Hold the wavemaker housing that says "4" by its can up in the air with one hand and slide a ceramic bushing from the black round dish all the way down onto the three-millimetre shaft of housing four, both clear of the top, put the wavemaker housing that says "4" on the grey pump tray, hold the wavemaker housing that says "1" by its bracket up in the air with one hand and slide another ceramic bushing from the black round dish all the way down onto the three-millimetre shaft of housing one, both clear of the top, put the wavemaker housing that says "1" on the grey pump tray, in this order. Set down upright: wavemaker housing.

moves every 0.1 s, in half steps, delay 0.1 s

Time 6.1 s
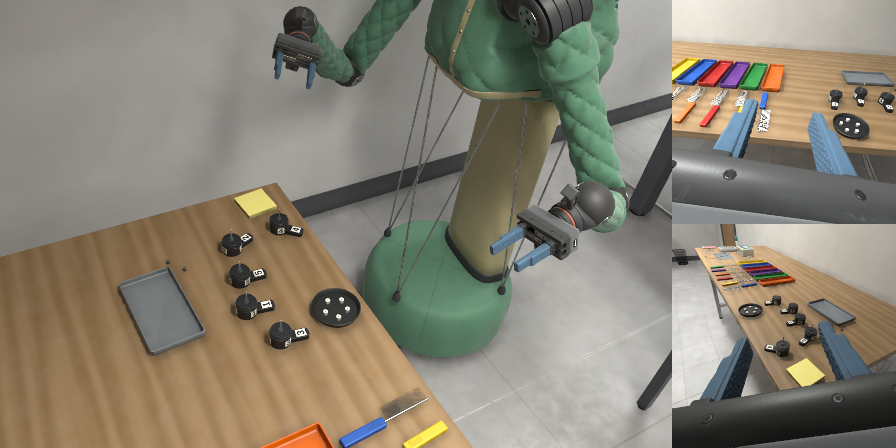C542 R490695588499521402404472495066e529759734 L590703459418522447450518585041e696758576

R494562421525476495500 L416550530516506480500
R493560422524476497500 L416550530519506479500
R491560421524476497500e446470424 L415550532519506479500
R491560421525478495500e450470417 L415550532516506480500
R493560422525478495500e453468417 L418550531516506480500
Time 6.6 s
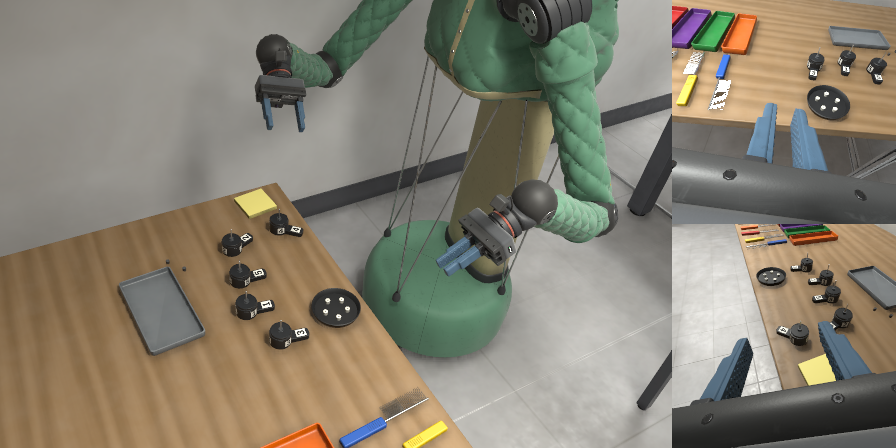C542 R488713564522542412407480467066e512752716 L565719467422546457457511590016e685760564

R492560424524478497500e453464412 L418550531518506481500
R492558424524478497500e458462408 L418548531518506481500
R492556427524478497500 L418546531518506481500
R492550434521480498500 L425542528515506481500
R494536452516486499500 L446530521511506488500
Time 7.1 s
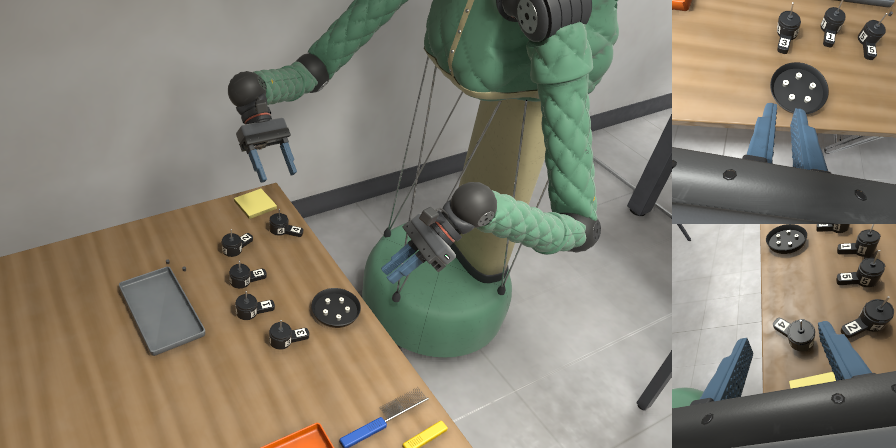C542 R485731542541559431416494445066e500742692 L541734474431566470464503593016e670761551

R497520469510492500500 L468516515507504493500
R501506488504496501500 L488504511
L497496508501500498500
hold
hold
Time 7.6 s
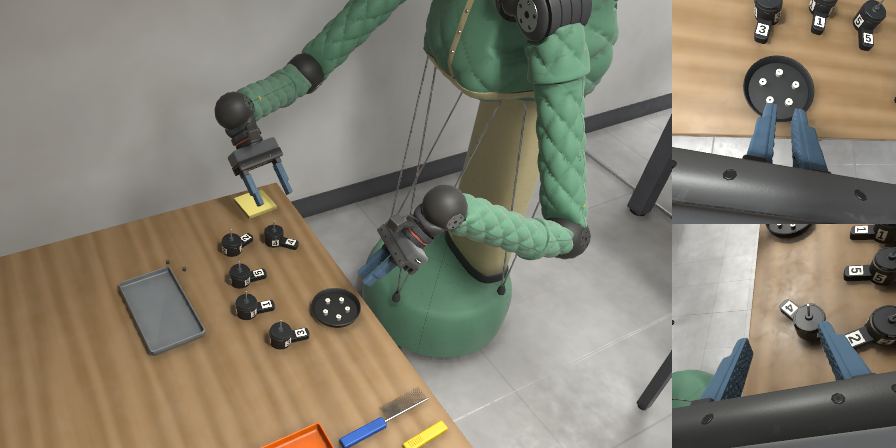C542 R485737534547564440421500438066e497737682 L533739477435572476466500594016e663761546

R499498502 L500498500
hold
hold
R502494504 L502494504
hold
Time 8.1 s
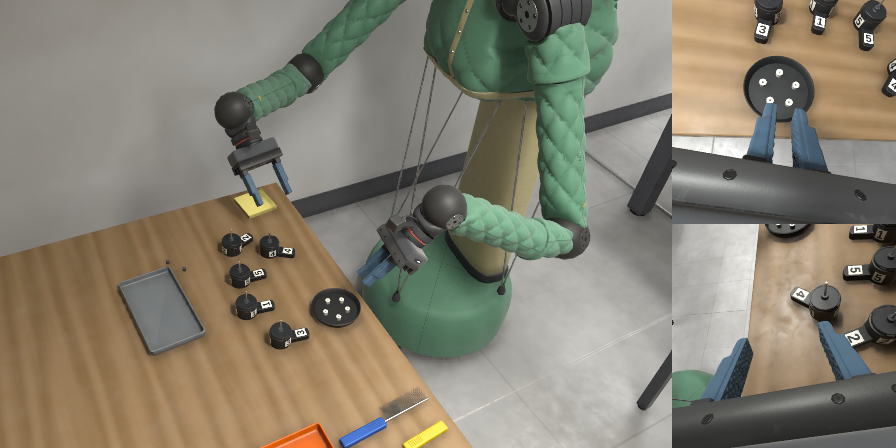C542 R484737534547564440421500439066e497737682 L533739477435572477466500594016e663761546

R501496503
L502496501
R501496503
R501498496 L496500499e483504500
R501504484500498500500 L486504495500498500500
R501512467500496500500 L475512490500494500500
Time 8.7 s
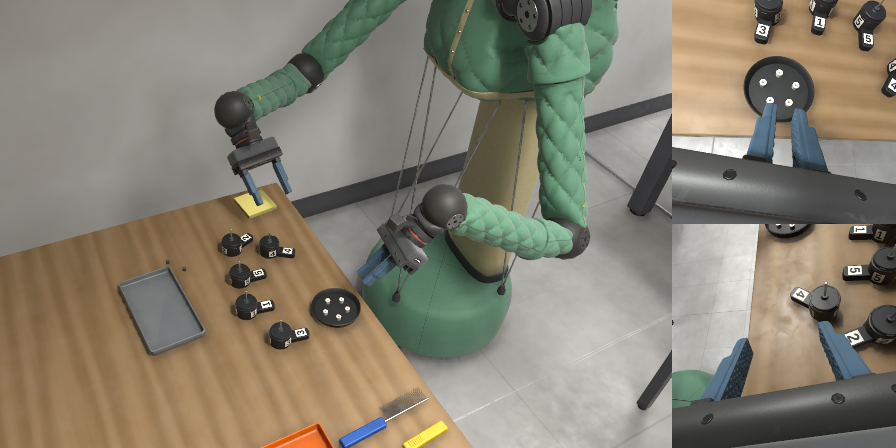C542 R484737534547564440421500439066e497737682 L532739477435572477466500594016e662762546

R499518448500496500500 L464520482500492500500
R501522435500494500500e512484426 L454526478499490502500
R500524432500494500500 L451528476499488502500
R503526439499496502500 L453526477500490500500
R502530451499498502500 L456524479500490500500
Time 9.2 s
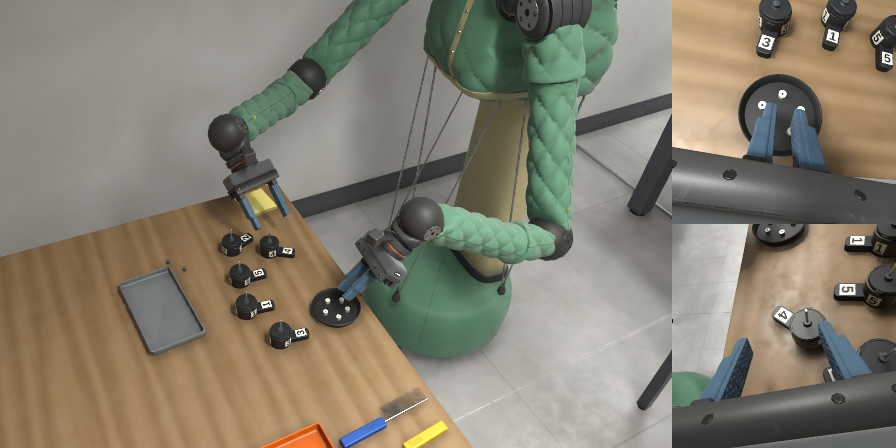C542 R484743518551564442424501434066e499733667 L522746471437572472459500591016e652764546

R500534468500498500500 L466524486498492499500e455508506
R500530486 L478520493497496501500
R502524497 L489516498499498502500
R502514501 L497508501
R502504501 L502504501
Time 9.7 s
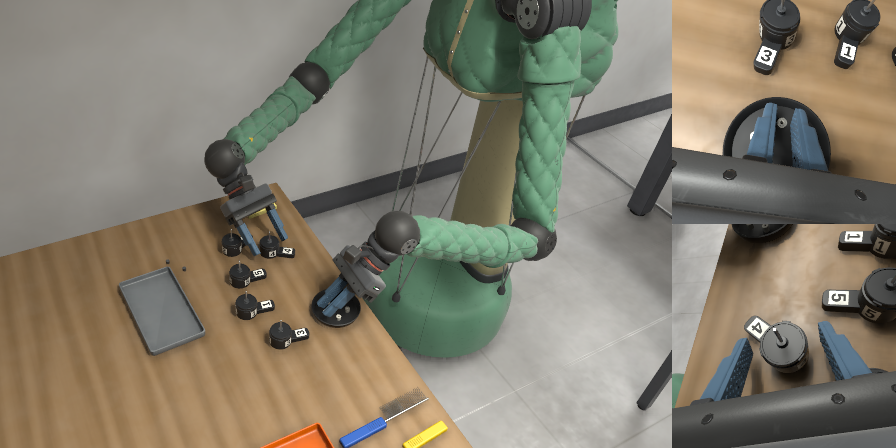C542 R484753510552564443426500433066e501732659 L513753467438572468454500589016e644765548

hold
hold
R501496503500500500460 L501496503500500500484
R501496503499500502460
R501496503499500502460
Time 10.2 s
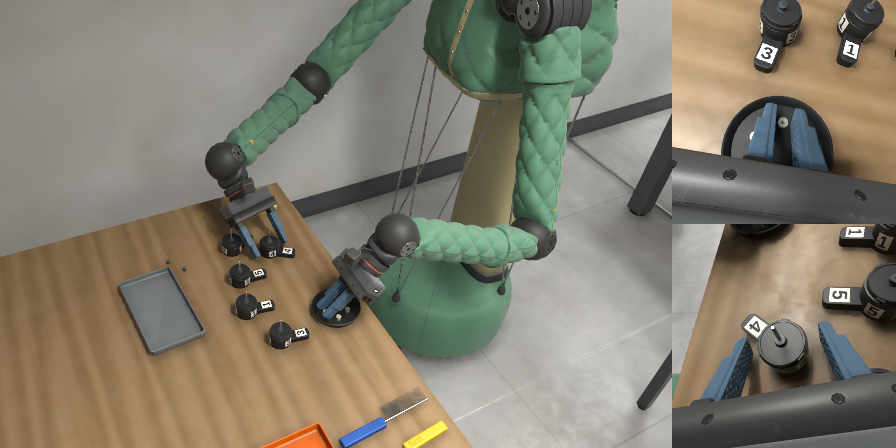C542 R484753510551564443426500433056e501732659 L513754467438572468454500589016e644765548

R501496503500500500460
R501496503500500500490
R501496503500500500490
R501496503500500500490
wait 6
R502496504
L502494504
hold
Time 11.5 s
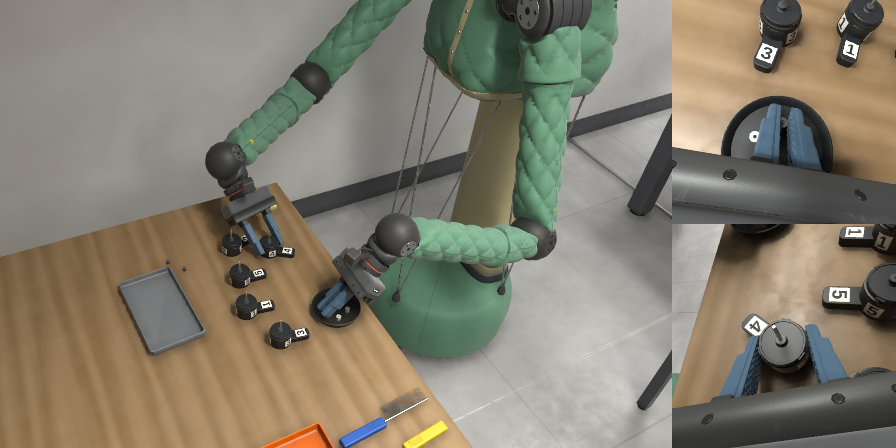C542 R484753510551564443426500433042e501732659 L513754467438572468454500589009e644765548

L501496503
hold
R502494501
R502488501 L501488503
R499478504 L498478506
R490468515500502500500 L489466516500506500500
R477462526498506499500 L475458529500512500500
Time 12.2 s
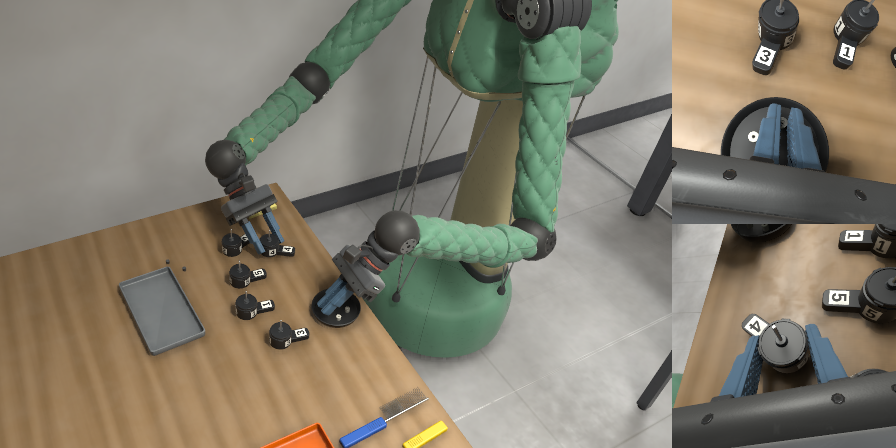C542 R484752510551564443425500433042e500731659 L513752468438572468454500589009e644765547

R460460541498510499500e487500525 L457454548500520500500
R448462554500512500500e485502536 L443456565500526500500e457490471
R438464562500516500500 L436456572500530500500e450488471
R437466561500516500500 L434458576500532500500e448486469
R436466548500518500500 L434458576500532500500e444486469
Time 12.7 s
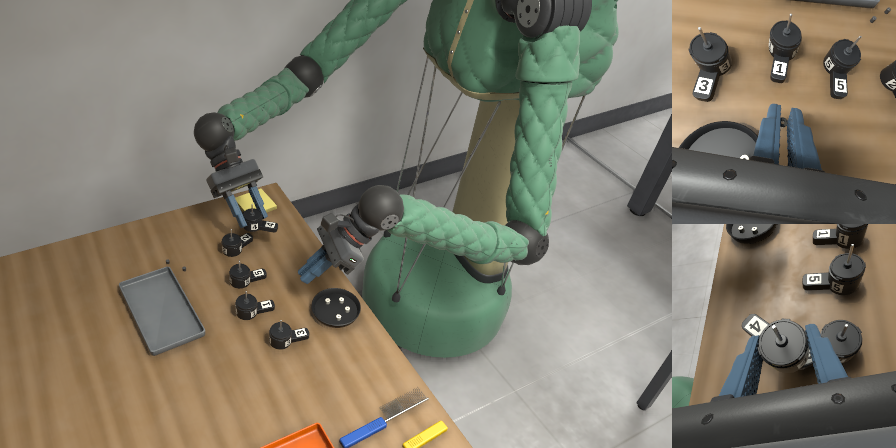C542 R472742522545564438419500441042e496732670 L500741481434572480472500596009e636763540

R437466532500522500500 L435460574500532500500e440486471
R437466507500526500500 L434458576502534501500e433484474
R442468489500526500500 L434458576502534501500e431482477
R459474482500520500500 L434460576500532500500e427480479
R473482486499514502500 L435458577500532500500e425480482
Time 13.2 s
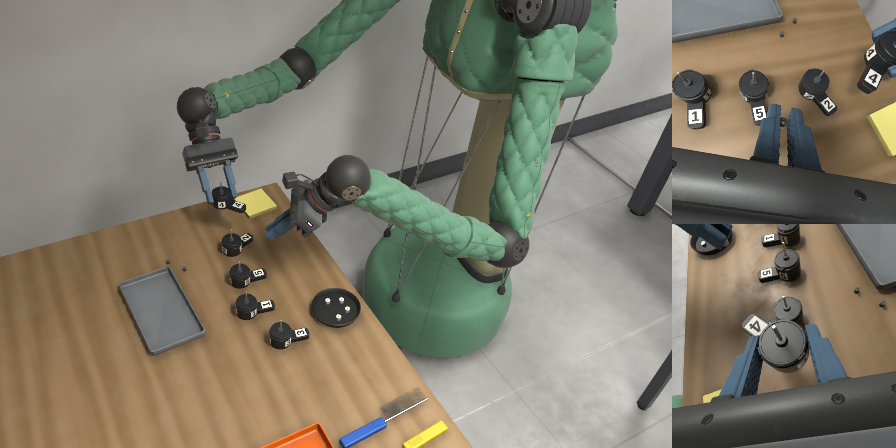C542 R455734527531564430409501460042e491730676 L481731501431572502502500600009e621759533

R486488495 L438458576502532501500e423478486
L439458575502530501500e420478489
R502496504498502499500 L440460573500530500500e420476493
L445464566500528500500e423476496
L459470549500520500500e441480498
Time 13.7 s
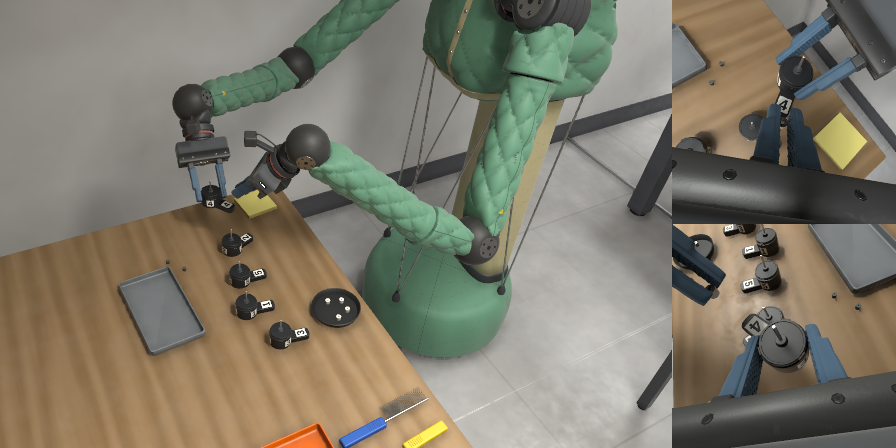C542 R451732525526564428406500466042e491729674 L463721522435572522532500595009e601753529

L476480532500514500500e458486501
R502494501 L490488518
hold
L501496503
hold
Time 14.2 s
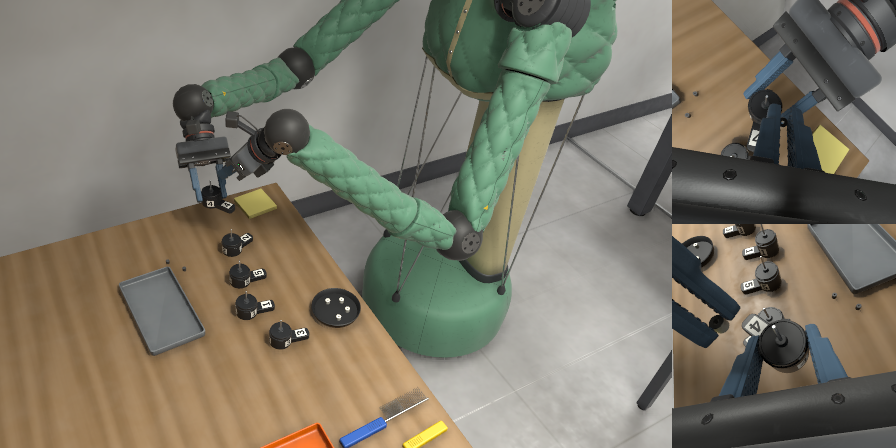C542 R451732525526564428406500466042e491729674 L457717529437572529542500591009e592750529

hold
hold
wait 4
L496496499
L487496498
L478496497
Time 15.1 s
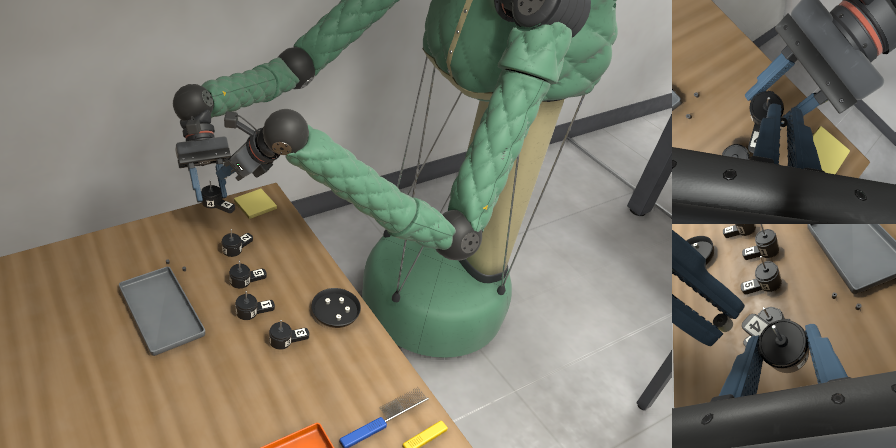C542 R451732525526564428406500466042e491729674 L455717529437572529542500591009e592750529

L472498498
L475498497
R503496502 L481498499
L490498500
L496498502
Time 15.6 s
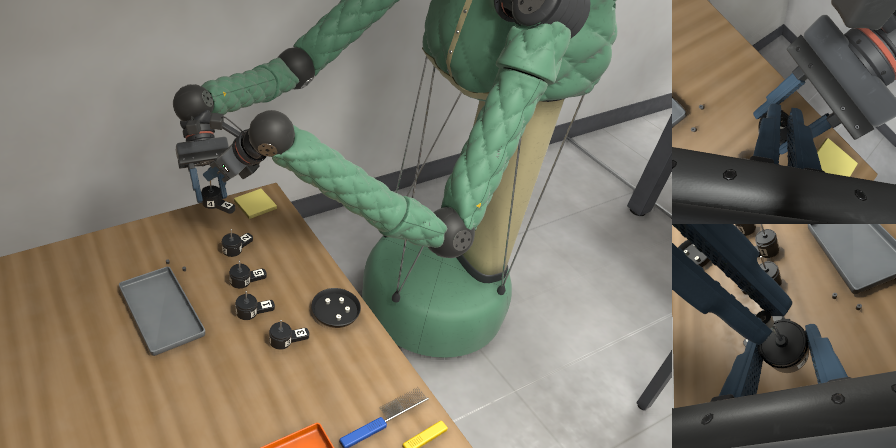C542 R451732524526564428406500466042e491729674 L449717527437572529542500591009e587748528

L499498502
hold
L501496503
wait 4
L501496503
hold
hold
L502496504502500501505
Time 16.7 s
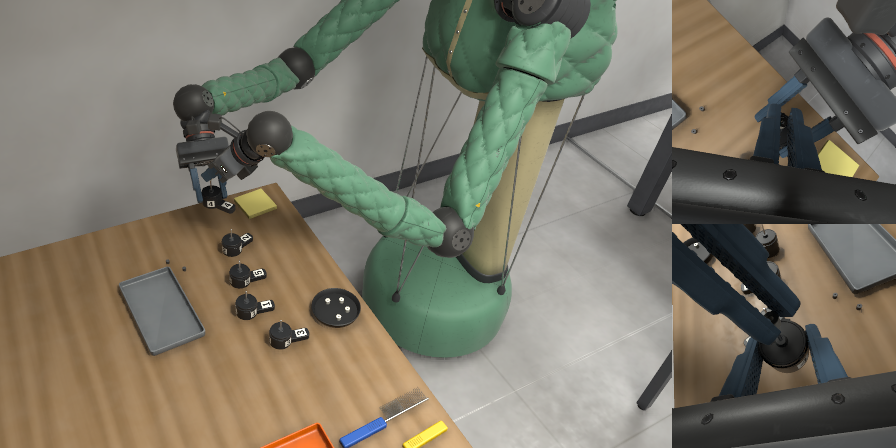C542 R451732524526564428406500466042e491729674 L448717527437572529542500591009e586747528

L502498504
L502500504
L502500504
L502502504
L501502503e493500507
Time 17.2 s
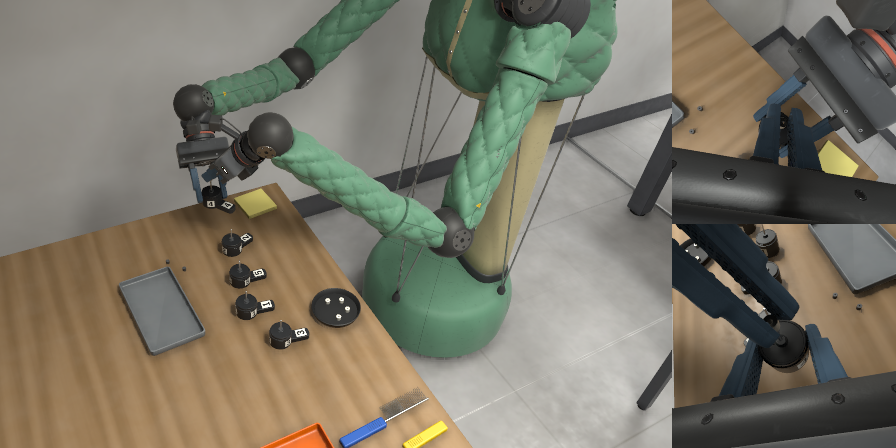C542 R451732524526564428406500466042e491729674 L448718528437572530542499591009e587748529

L501504503e492500509
L502506504e494500505
L502506504e495502504
L501506503
L501508503
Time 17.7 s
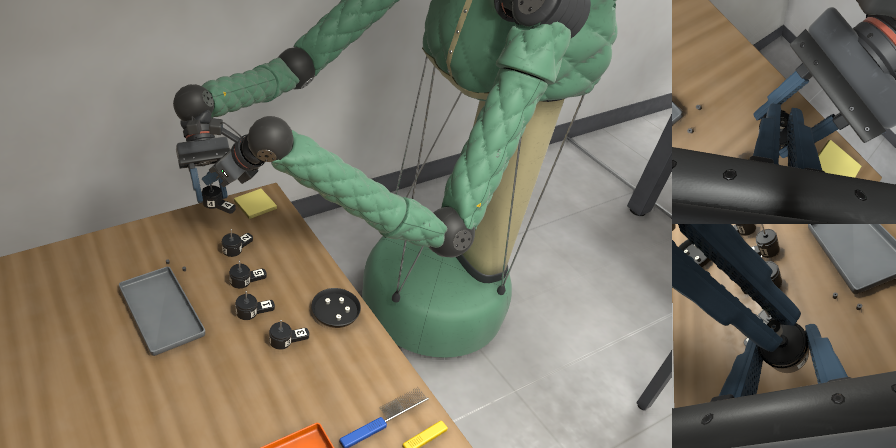C542 R451732525526564428406500466042e491729674 L448720528437572530542500591009e587749530

L501508503
L502508504
L502506504
L501506503
L501506503
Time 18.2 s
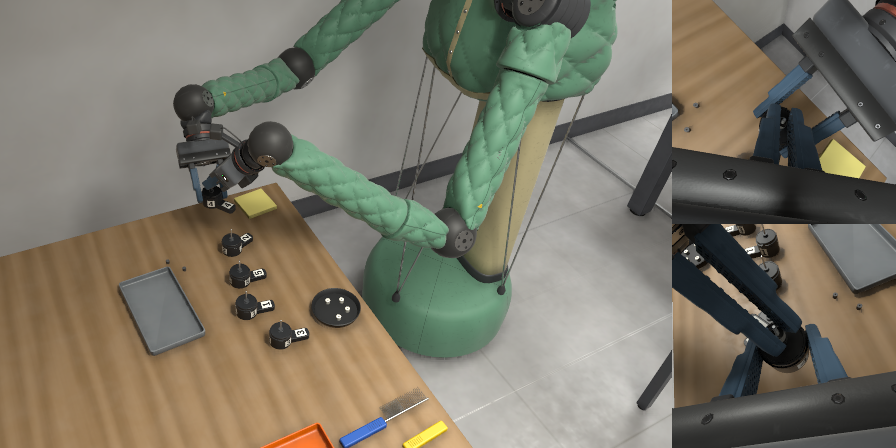C542 R451732525526564428406500466042e491729674 L448723527437572530542500591009e589750531

L501506503
hold
hold
hold
L502498504498500499510
L502498504500500500507
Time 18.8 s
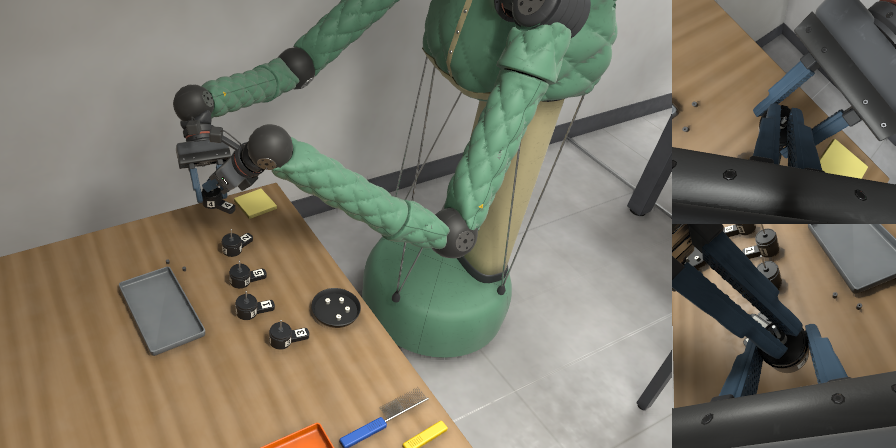C542 R451732525526564428406500466042e491729674 L448725527437572530542500591009e589750531

hold
hold
L504494501
L511488498
R498498496500502500500 L523484487498498499524
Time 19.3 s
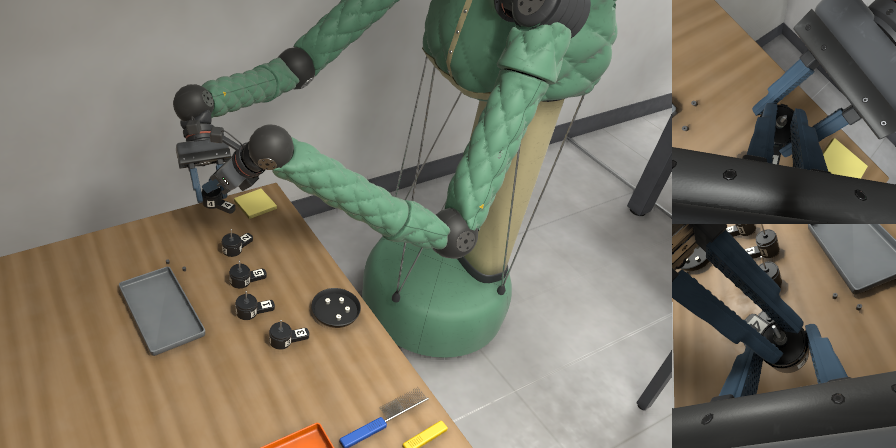C542 R451732524526564428406500466042e491729674 L449725527437572530542499591016e590750531

R491500482500508500500 L535482473498494499500e514500490
R482502463499516502500 L543490455500486500500e525504493
R472506442499524502500 L546502437501478498500e534506492
R464510425500530500500 L549512422499470497500e539508493
R460512417500534500500 L547522414498464496500e541510497
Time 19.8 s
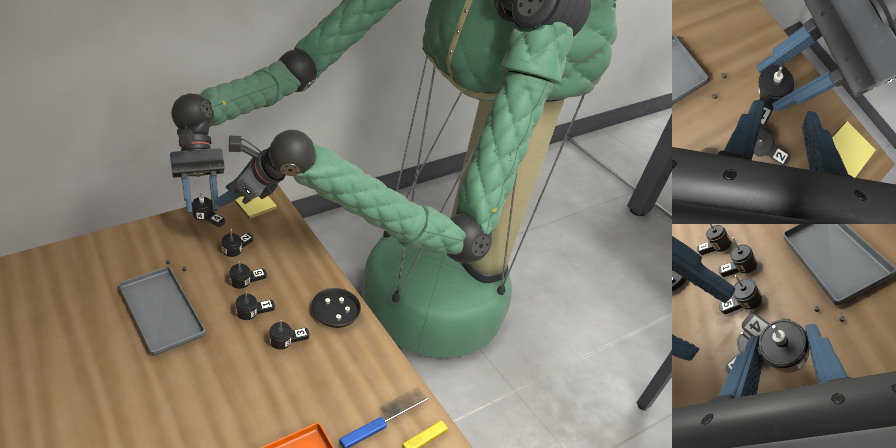C542 R445734514516564425402500480042e492727668 L460723515435573521530499595040e597751528

R457512417501536503500 L547524411498462496500e540508498
R456512416501536503500 L549524410499462497500e537508499
R458512420499536502500 L550526413499462497500e533508501
R459512418499536502500 L548526412498462496500e528506502
R462510421499534502500e504420406 L547522414498464496500e522504500
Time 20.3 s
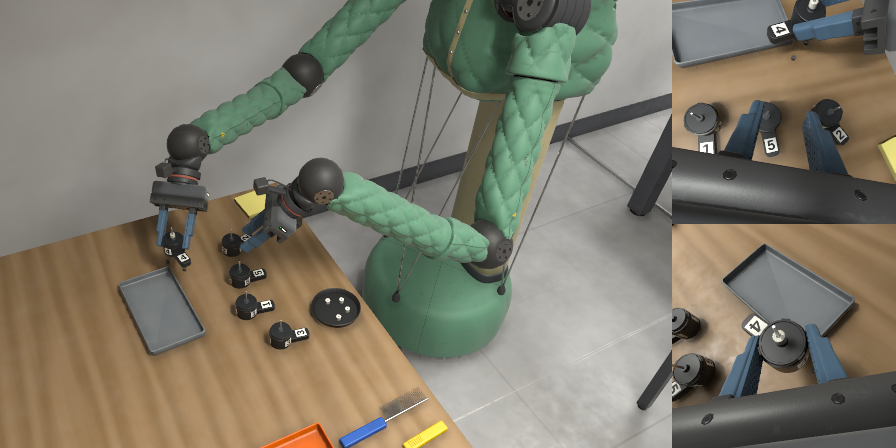C542 R433739490491564424401500512042e496719646 L473731490434575497495499600040e610754528

R463510424499534502500e494398406 L548524416498464496500e519504501
R465506445499530502500e505404411 L539518432499470497500e507504500
R477500463500520500500e513418421 L528510452499478497500e503500499
R488498482500512500500e514440441 L517504475498488499500e498500499
L507498493
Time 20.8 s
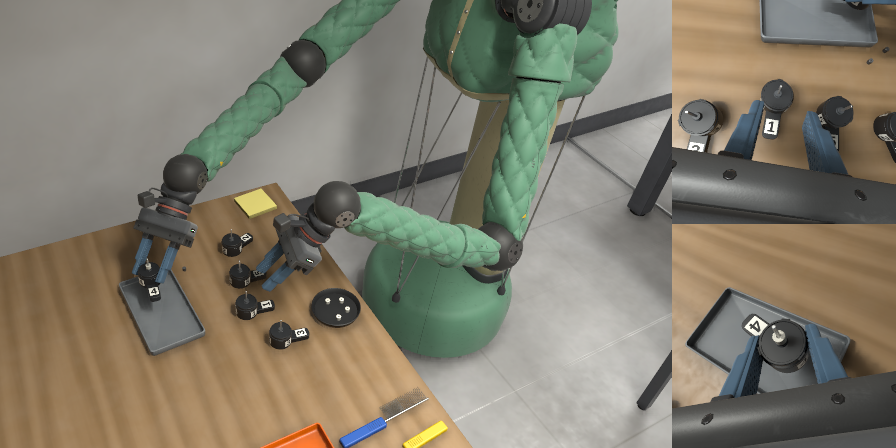C542 R425742472473564428407500536042e497699627 L483737471439577480468499595040e617756529

R501494506 L502496501
hold
hold
R503504502 L499506502
R502514504 L499518502
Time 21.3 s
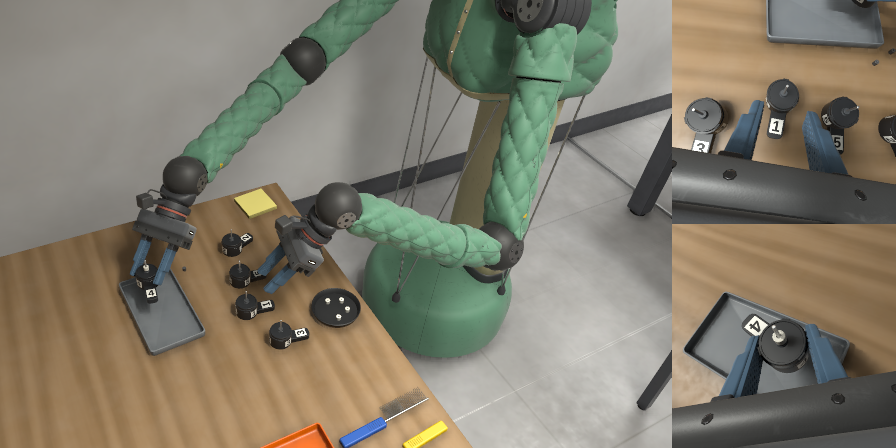C542 R424743472472564428407500537042e497697626 L483737470439577479467500595040e617756529

R504524505 L497534501
R505528506 L494546501
R504524505 L496548502e497510515
R503516507 L497546501e496510517
R504508508 L499534502e495504511
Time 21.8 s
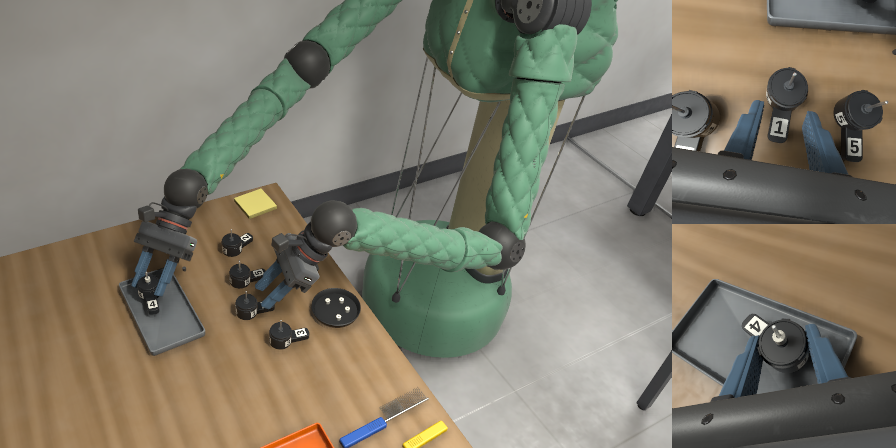C542 R424751472472564428407500537042e499697623 L482749470439577479468500595040e619758531

R504502508 L499524502
L501514503
L502506501
L502500501
hold
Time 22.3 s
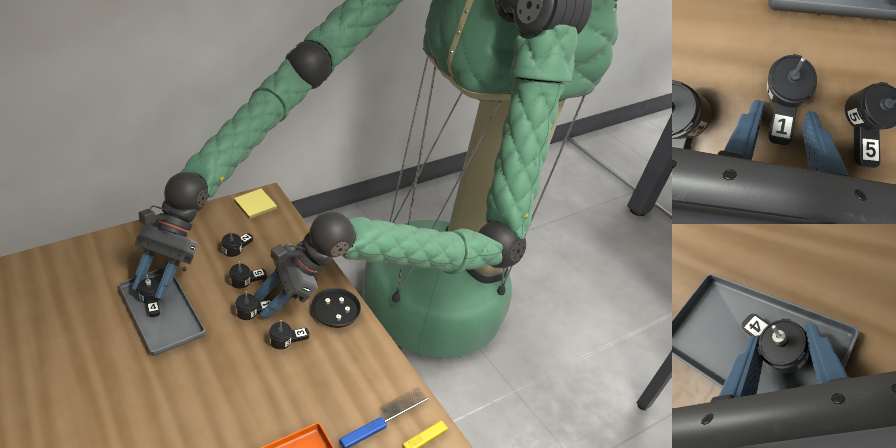C542 R424752472472564428407500537042e500697622 L482755470439577479468500595040e621759534

R503494507500500500512 L501496503500500500460
hold
R505494506
R505494506
hold
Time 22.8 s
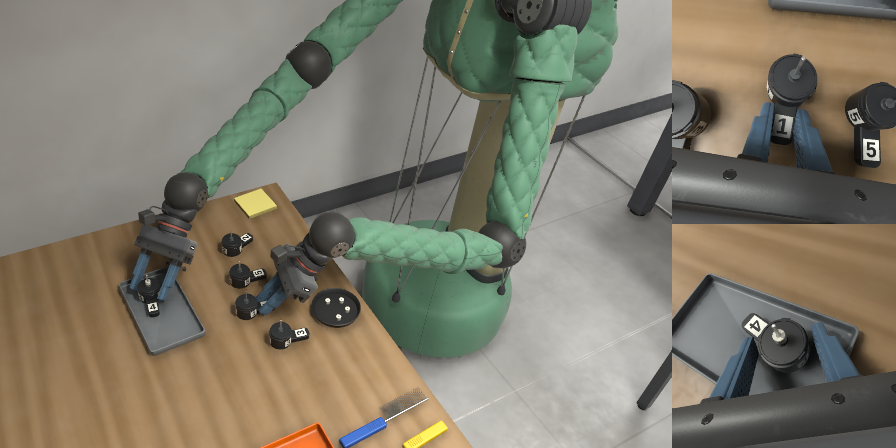C542 R424753472472564428407500537054e500697622 L482755470439577479468500595021e621759534

hold
R505482506 L502488501
R505472506 L502478501
R505454506500496500500 L502460497500504500500
R508436506502490501500 L501446488500508500500
R515422503502484501500 L500440471500514500500e476472457
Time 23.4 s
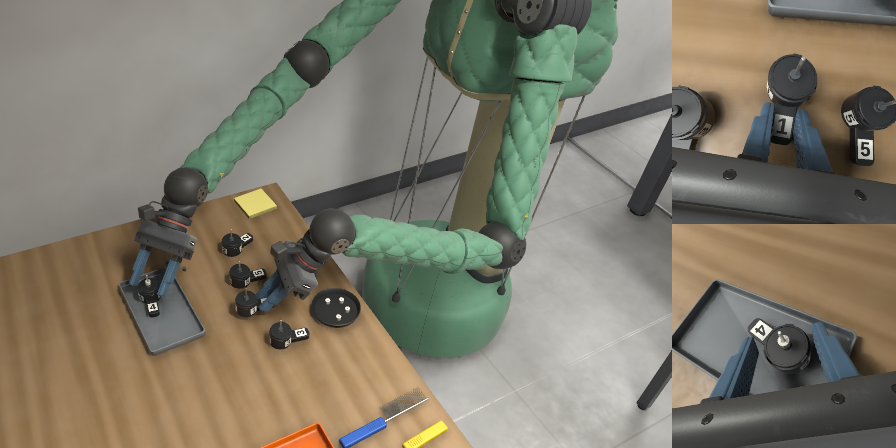C542 R425748472472564428407500536054e498697624 L482751469439577480469500595021e620758532

R523420501501480498461 L503442453500516500500
R538436502501480498500 L502450436500518500500
R558454501503482499500 L502456423500518500500
R580480499503484499500 L501458421499516502500e474454443
R596500498500484500500 L502462426499514502500e471458454
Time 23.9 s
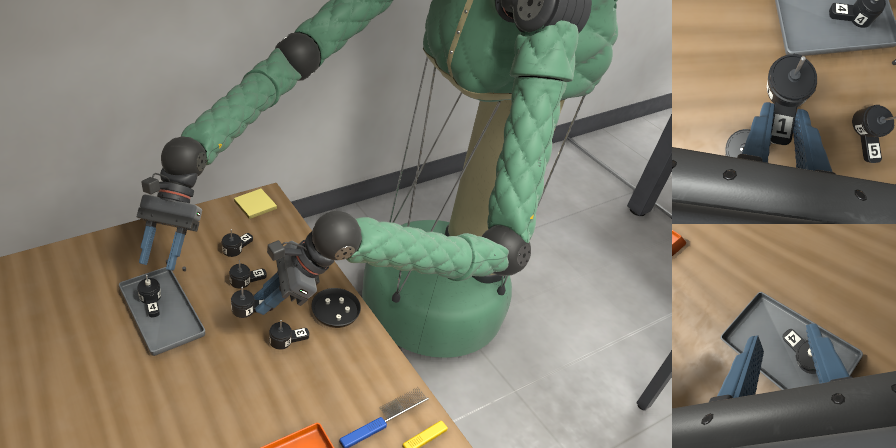C542 R433731471485566426402499520033e493695629 L482738454437577490484500599021e617748516

R603512498500486500500 L503472446500510500500e476468464
R610514498503486499500 L503476463500508500500e479474474
R608514499503486499500 L502488487
R609512497501486498500e531530490 L501492498
R610516498501486498500e535532488
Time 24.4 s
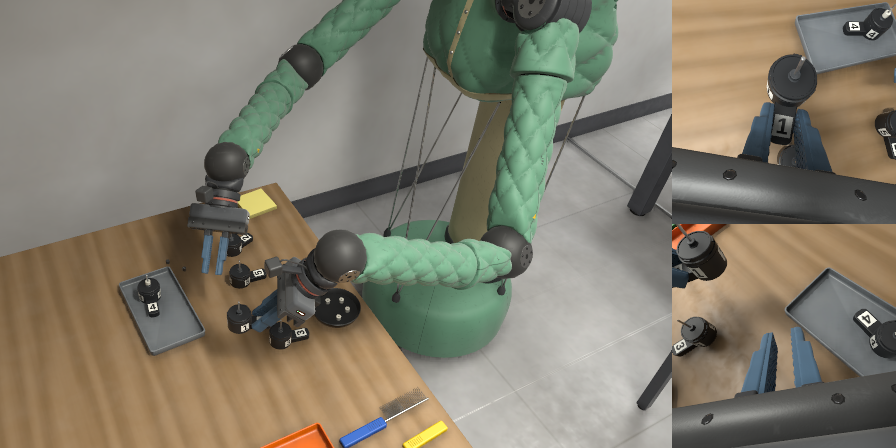C542 R461734470494567426400499507015e496706634 L482732440436577496493500600021e613740508

R606514497501486498500e531526487
R609514497503486499500e531522487
R606514497502486501500e532520485
R609512497500486500500e533518484 L502494501499500502500
R608514499501486498500e532518481
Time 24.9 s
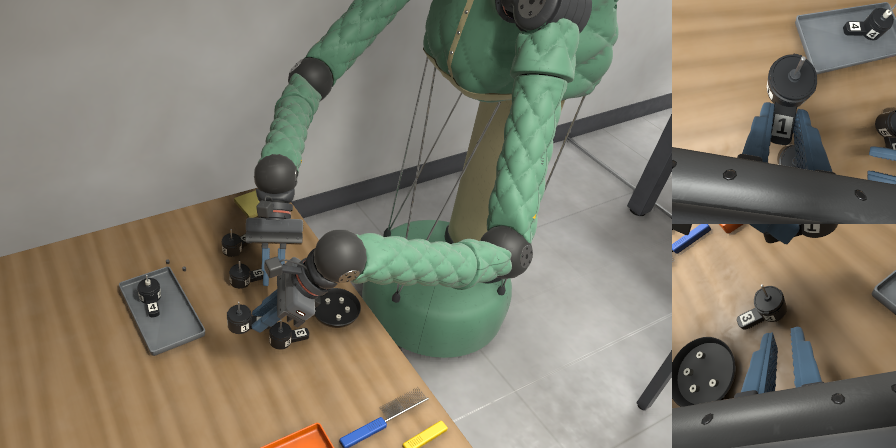C542 R491739469504568427400499494015e503716635 L482732440436577496493500600021e613740508

R605514499503486499500e534516479
R593510498503488499500 L501496503
R569508499501490498500
R546504500
R523498501500496500500
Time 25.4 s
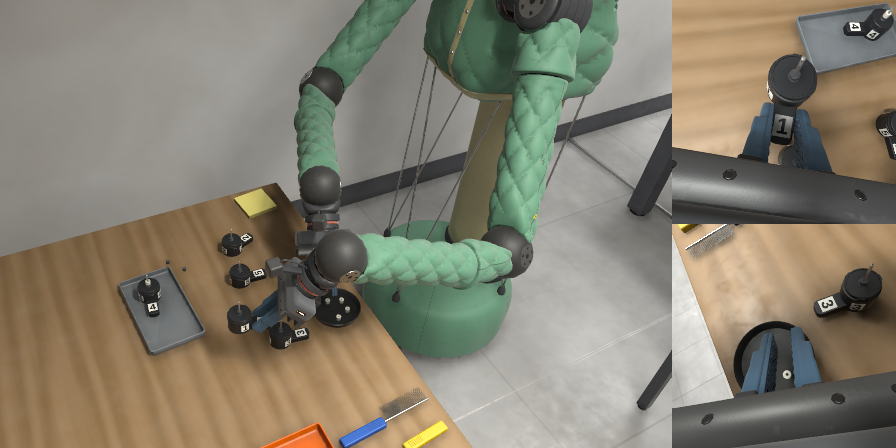C542 R516743468513569429402500482015e509721633 L482732440436577495493500600021e614740508

R508496503500498500500
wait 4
R502496504
hold
hold
R504504498
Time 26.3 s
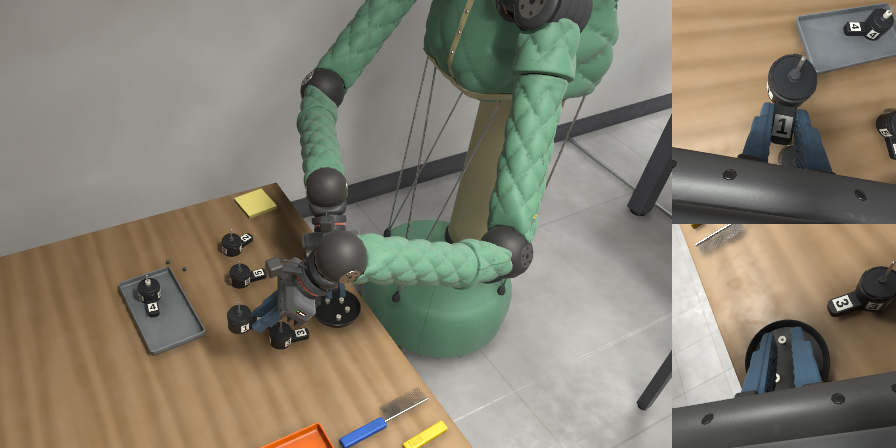C542 R519744468514569429402500481015e510721633 L482732440436577495493500600021e614740508

R507516493
R512526486
R512532482
R509530487
R506522495
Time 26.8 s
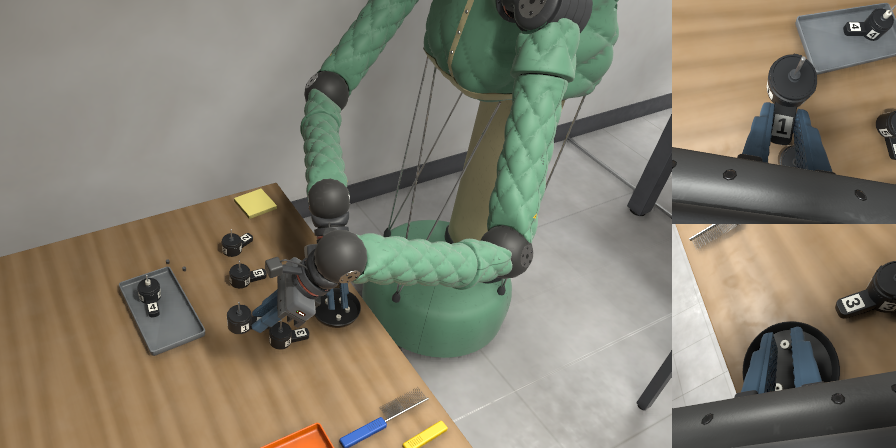C542 R521750465514569429402500481015e513722630 L482732440436577495493500600021e614740508

R504512501
R501506503
hold
hold
R503496502500500500484
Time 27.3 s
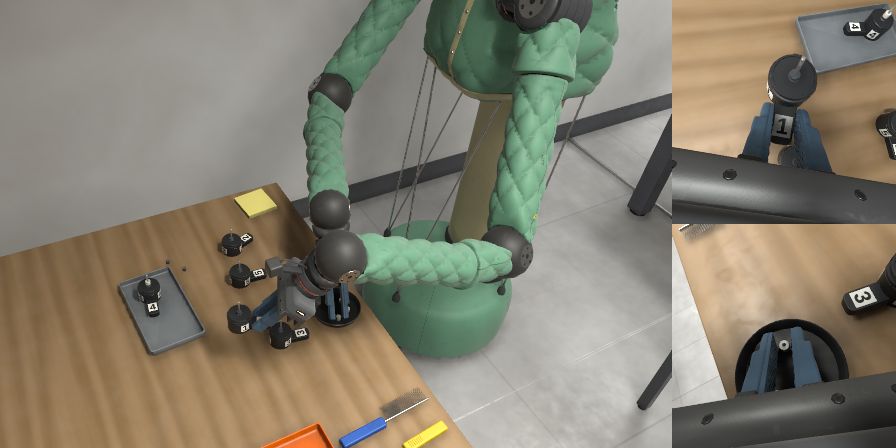C542 R522754464514569429402500481015e515722629 L482732440436577495493500600021e614740508

hold
hold
hold
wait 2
R501486503
R498476506 L502492504
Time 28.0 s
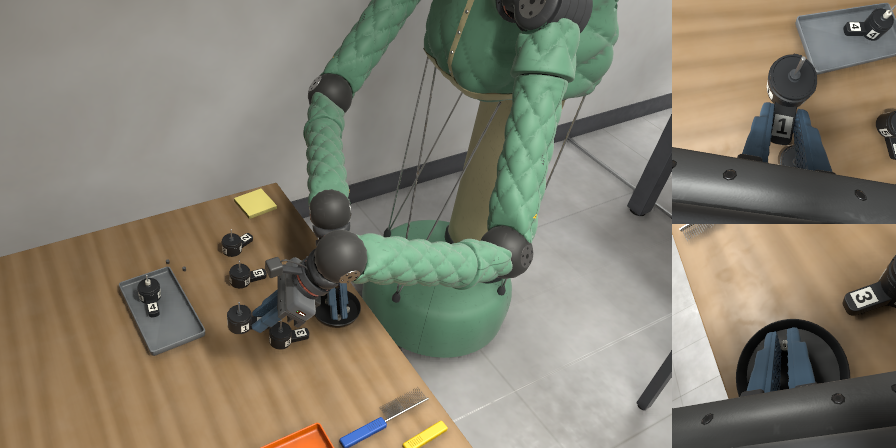C542 R522754463514569429402500481009e515722629 L482732440436577495493500600021e614740508

R490464515500498500500 L503484509500504500500
R479452527500496500500 L506474516500508500500
R465444541500492500500 L512470532500512500500
R450442555500490500500e459488532 L518476551500516500500
R445440562498488499500 L522494571500518500500
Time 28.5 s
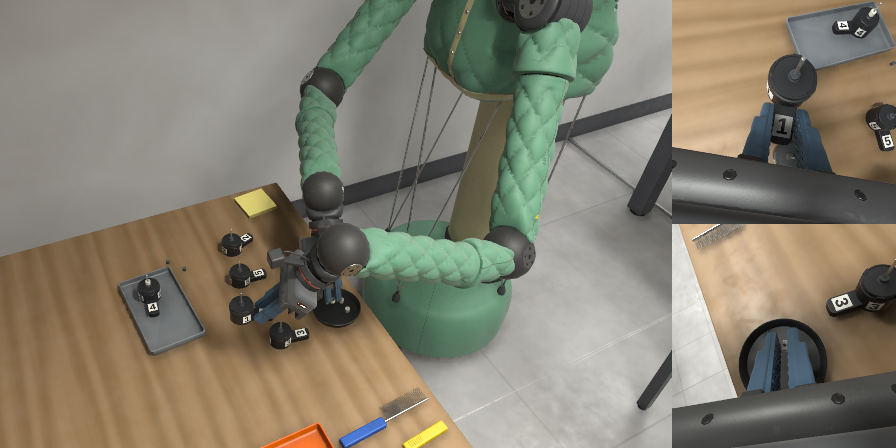C542 R517745469516569430402500478009e508720634 L484728444436577499498500600021e615739507

R444440561500488500500 L527512584500518500500e527526524
R445440545500486500500 L530522586500518500500e531532533
R449436525500484500500 L529524581502516501500
R452430503500482500500 L523520562502512501500
R457434485500482500500 L516512540500508500500
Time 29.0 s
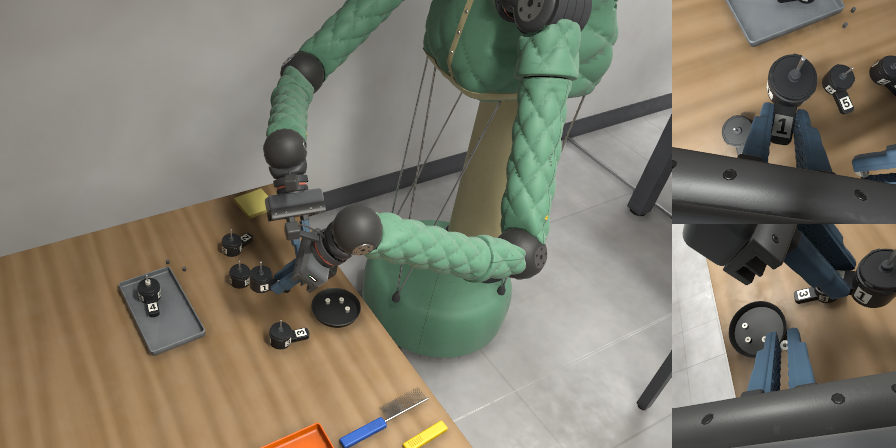C542 R501728481524569432406500466009e495715643 L490732465436577509514500599021e625746513

R466448482500486500500 L508504520
R479464488500492500500
R491478496
R499490502 L501494506
L501494506
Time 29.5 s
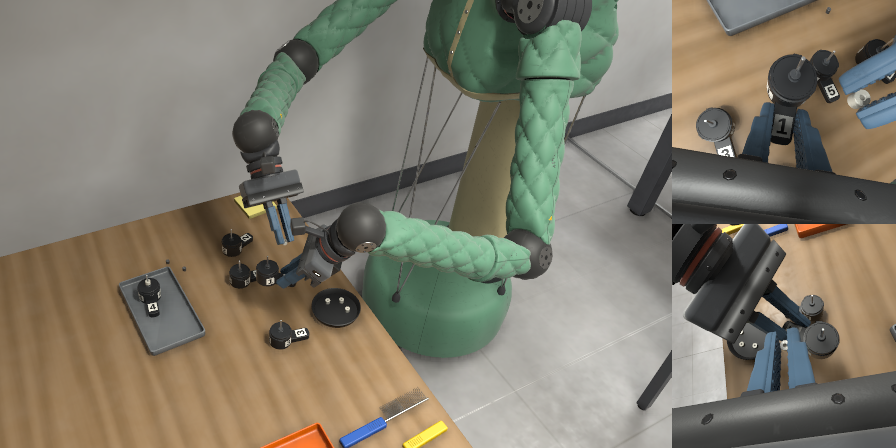C542 R493717477532569435410500456009e492704637 L492734470437577511518500598021e628748515

L501494503
hold
hold
R495498497
R487496491
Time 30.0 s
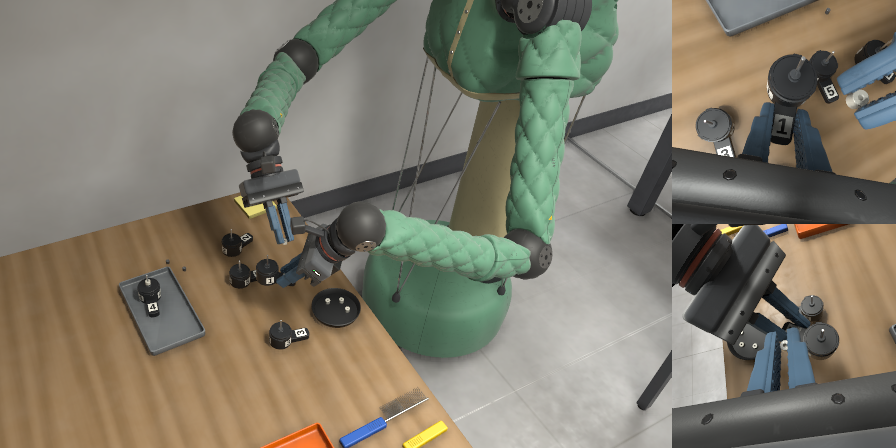C542 R493717477532569435410500456009e492704637 L492734471437577511518500598021e628748515

R480496484
R474498477
R478500480
R481498485
R488496492
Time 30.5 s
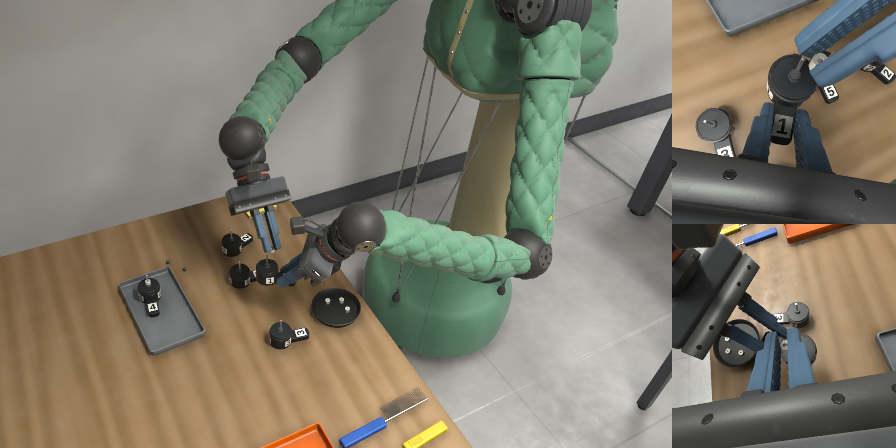C542 R487718472532569435410500456009e493699631 L492734470437577511518500598021e628748515

R495496497
hold
R501496503
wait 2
R501498503500500500505
hold
